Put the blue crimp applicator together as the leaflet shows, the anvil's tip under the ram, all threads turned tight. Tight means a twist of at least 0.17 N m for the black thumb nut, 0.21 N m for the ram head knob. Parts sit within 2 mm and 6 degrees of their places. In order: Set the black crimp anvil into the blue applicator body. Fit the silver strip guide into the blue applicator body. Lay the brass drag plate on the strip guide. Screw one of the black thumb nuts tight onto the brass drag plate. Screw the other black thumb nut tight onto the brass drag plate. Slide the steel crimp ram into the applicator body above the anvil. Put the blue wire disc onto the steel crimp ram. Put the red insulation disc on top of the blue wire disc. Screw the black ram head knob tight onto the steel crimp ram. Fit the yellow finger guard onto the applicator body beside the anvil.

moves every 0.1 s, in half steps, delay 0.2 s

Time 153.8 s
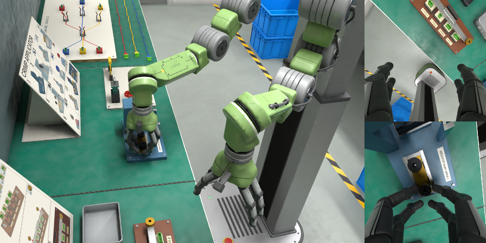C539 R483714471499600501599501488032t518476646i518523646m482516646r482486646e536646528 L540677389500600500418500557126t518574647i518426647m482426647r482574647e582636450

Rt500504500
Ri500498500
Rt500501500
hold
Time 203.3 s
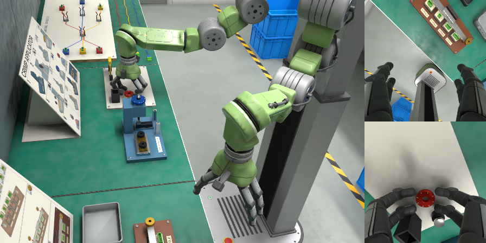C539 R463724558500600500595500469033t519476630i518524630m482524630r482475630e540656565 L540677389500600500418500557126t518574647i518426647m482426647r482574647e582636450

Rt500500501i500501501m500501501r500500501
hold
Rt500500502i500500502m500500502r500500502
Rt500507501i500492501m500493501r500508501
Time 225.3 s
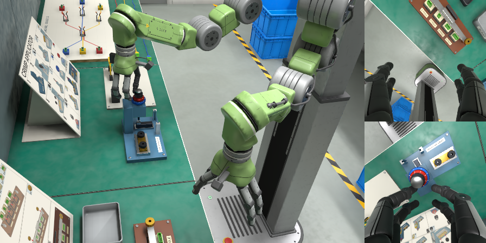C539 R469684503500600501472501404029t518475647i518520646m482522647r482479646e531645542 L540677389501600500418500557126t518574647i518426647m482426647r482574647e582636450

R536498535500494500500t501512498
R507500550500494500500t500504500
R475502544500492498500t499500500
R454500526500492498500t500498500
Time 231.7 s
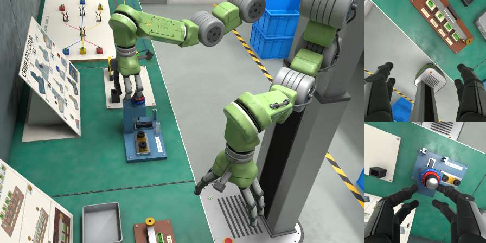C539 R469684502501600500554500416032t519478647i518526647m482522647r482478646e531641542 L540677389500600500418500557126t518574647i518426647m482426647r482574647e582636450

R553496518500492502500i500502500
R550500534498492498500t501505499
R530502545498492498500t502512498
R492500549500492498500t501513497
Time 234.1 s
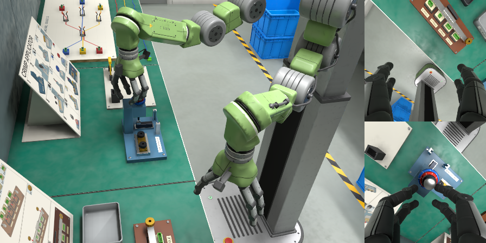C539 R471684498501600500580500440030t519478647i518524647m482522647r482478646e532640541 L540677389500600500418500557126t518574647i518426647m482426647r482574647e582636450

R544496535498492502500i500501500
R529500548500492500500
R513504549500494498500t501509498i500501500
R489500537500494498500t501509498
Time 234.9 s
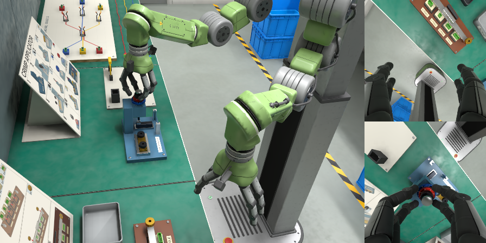C539 R476684506500600499587500450026t519480646i518522647m482522647r482478646e538642546 L541677389500600500418500557126t518574647i518426647m482426647r482574647e582636450

R499502455500492502500i500491499
R520500469500492502500i500490498
R538498495500492502500i500497499
R545496519500492502500
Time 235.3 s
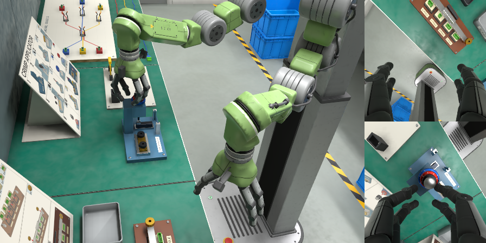C539 R472684497501600500590499456030t519478646i518524647m482522647r482478646e533639540 L540677389501600500418500557126t518574647i518426647m482426647r482574647e582636450

R529496530498488500500i500501500
R501500529498484498500i500501500
R488502522500486498500t502508498
R492500511t501507498
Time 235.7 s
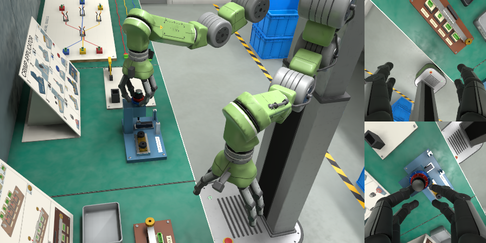C539 R478684497499600500593501463033t517472648i518521646m482522647r482478646e538641543 L540677389500600500418500557126t518574647i518426647m482426647r482574647e582636450

Rt500505499
R500500502500500500500t500502500
hold
R502498502t500499500i500496500m500494500r500504500
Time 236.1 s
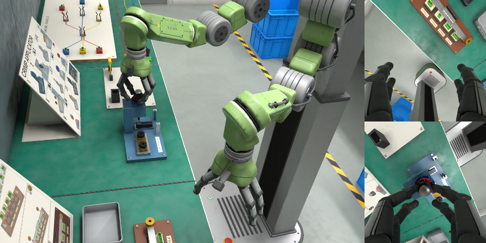C539 R476684500500600500595500469027t519479646i518521646m482522647r482478646e537641544 L540677389500600500418500557126t518574647i518426647m482426647r482574647e582636450

R502496502
Rm500494500r500504500
Ri500501500m500494500r500505500
Rm500494500
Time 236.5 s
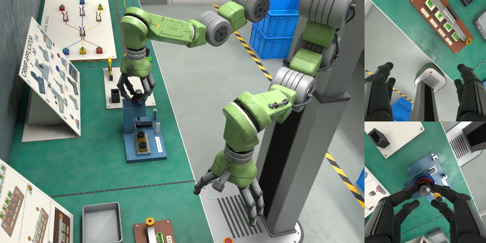C539 R476684500500600500595500469026t519478646i518520647m482518647r482480646e537641544 L540677389500600500418500557126t518574647i518426647m482426647r482574647e582636450

Rm500494500r500505500
Rm500494500r500505500
Rm500494500r500505500
Rm500494500r500505500
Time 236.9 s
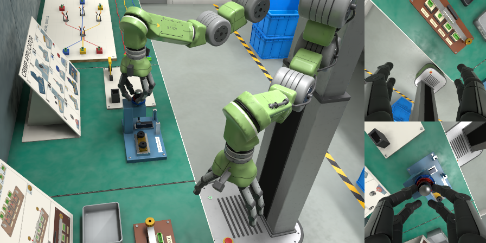C539 R476684500500600500595500469028t519478646i518522647m482512647r482485646e537641543 L540677389500600500418500557126t518574647i518426647m482426647r482574647e582636450

Rr500505500
Rr500505500
Rr500505500
Rt500504499i500492498m500492496r500507497
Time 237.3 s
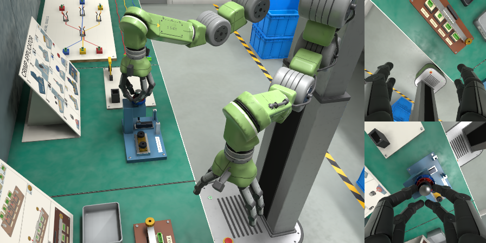C539 R476684500500600500595500469028t519478646i518522647m482506647r482490647e537641543 L540677389500600500418500557126t518574647i518426647m482426647r482574647e582636450

Rt500515495i500477491m500477487r500521488
Rt500504500i500499500m500498499r500503499
Rt500508498i500487496m500485493r500514494
Rt500518492i500473487m500472482r500527484
Rt500527486i500461478m500461471r500538473
Rt500526487m500462472
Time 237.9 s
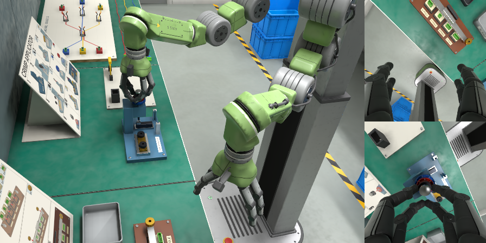C539 R476684500500600500595500469024t519480647i518520647m482505647r482493647e537641543 L540677389500600500418500557126t518574647i518426647m482426647r482574647e582636450

Rt500526487m500462472r500538473
R502498502
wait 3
R500498502500510500500
R497498504500524500500
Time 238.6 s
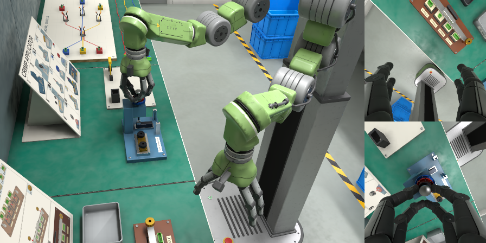C539 R476684500500600500595500469021t519482646i518519646m482504646r482494646e537641544 L540677389500600500418500557126t518574647i518426647m482426647r482574647e582636450

R497498504500536500500
R495498503500542500500
R495498505500542500500
R497498506500542500500
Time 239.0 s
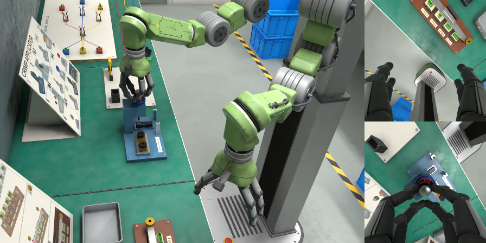C539 R476684501500600500590500456021t519482646i518519646m482504646r482494646e537641543 L540677389500600500418500557126t518574647i518426647m482426647r482574647e582636450

R497498507500542500500
R497498507500542500500
R499498506500532500500
R501498504500516500500
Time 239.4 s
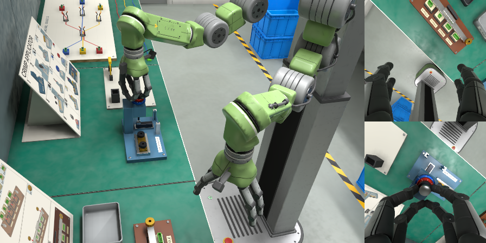C539 R474684501500600500572500431020t518482645i518518646m482504646r482494646e536642543 L540677389500600500418500557126t518574647i518426647m482426647r482574647e582636450

hold
hold
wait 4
R501498506500516500500
R500498508500530500500
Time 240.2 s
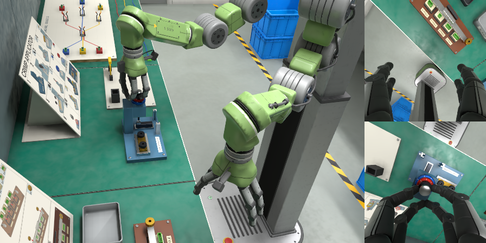C539 R474684502500600500562500422020t518482645i518518646m482504646r482494646e535643543 L540677389500600500418500557126t518574647i518426647m482426647r482574647e582636450

R498498508500538500500
R498498508500538502500
R500498508500538502500
R500498508500534500500
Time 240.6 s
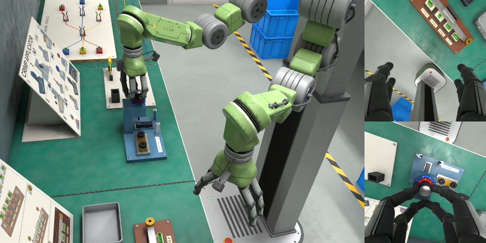C539 R474684502500600500548500413020t518482645i518518646m482504646r482494646e535644543 L540677389500600500418500557126t518574647i518426647m482426647r482574647e582636450

R499498506500522498500
R501498504500510500500i499462479
R502498502i499462479
Ri498462479
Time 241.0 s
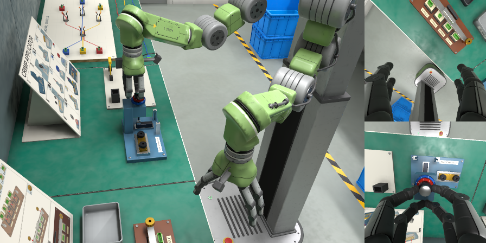C539 R473684503500600500529500404021t517482645i518518646m482504646r482494646e535644544 L540677389500600500418500557126t518574647i518426647m482426647r482574647e582636450

R501498504500504500500i498463479
R501498506500520500500i498462479
R500498508500534500500i498462479
R501498506500526500500i498462479
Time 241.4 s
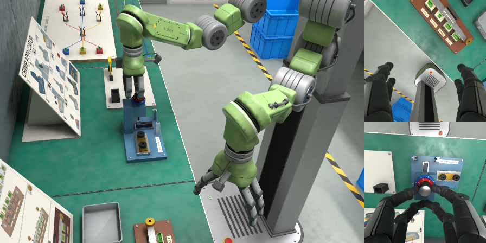C539 R473684503500600500528500404021t517482645i518519646m482504646r482494646e535645544 L540677389500600500418500557126t518574647i518426647m482426647r482574647e582636450

R501498504500512500500i498462479
Ri498463479
Ri498463479
R500500502i498463479
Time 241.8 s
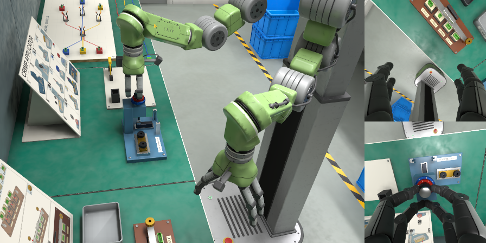C539 R474684504500600500512500401020t518482645i518518646m482504646r482494646e535645544 L541677389500600500418500557126t518574647i518426647m482426647r482574647e582636450

Ri498463479
Ri498463479
Ri498463479
Rt500522490i498468483m500467477r500533478
Rt500509497i499485495m500485493r500515493
Rt500499500i500500501m500501500r500499500
Rt500499500i500501500m500502500r500498500
Rt500499500i500501500m500503500r500497500
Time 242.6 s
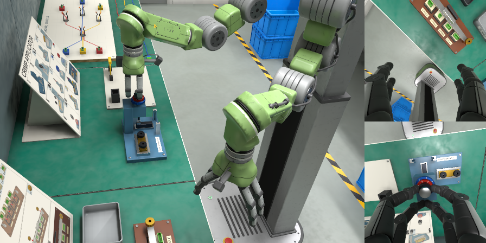C539 R474684504500600500512500401021t519481646i518518646m482504647r482494646e535645544 L540677389500600500418500557126t518574647i518426647m482426647r482574647e582636450

Rt500499499i500501499m500503499r500497499
Rt500496500i500503500m500505500r500495500
Rt500488500i500511500m500515500r500484500
Rt500483501i500517500m500525500r500477501
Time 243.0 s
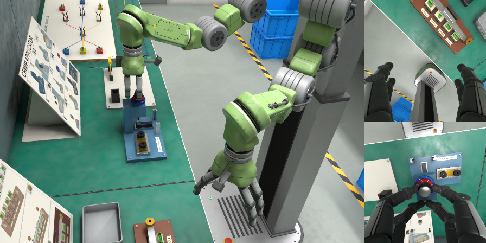C539 R473684504500600500512500401026t519479645i518521646m482508647r482490646e535645544 L540677389500600500418500557126t518574647i518426647m482426647r482574647e582636450

Rt500487501i500513500m500523500r500479500
Rt500494501i500506500r500487500
Rt500501500i500499500m500506500r500495500
R502498502t500503500i500498500
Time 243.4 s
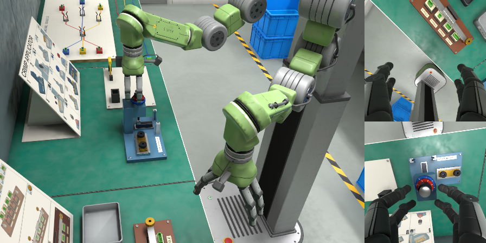C539 R473684504500600500512500401056t519463647i518535646m482530647r482469647e535645544 L540677389500600500418500557126t518574647i518426647m482426647r482574647e582636450

R500484502t500503500
R499468506500498500500
R491462527500480500500
R483468554500458500500
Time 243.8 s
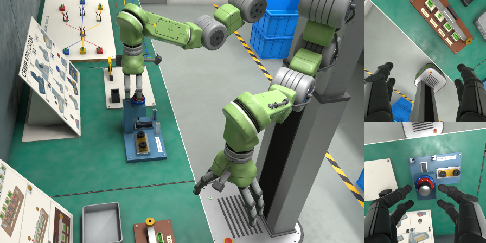C539 R473682504500600500512500401053t519465647i518534647m482534647r482466647e535645544 L540677389500600500418500557126t518574647i518426647m482426647r482574647e582636450

R474484581500436500500
R469502596500420500500
R469514596500410500500
R470516590500406500500
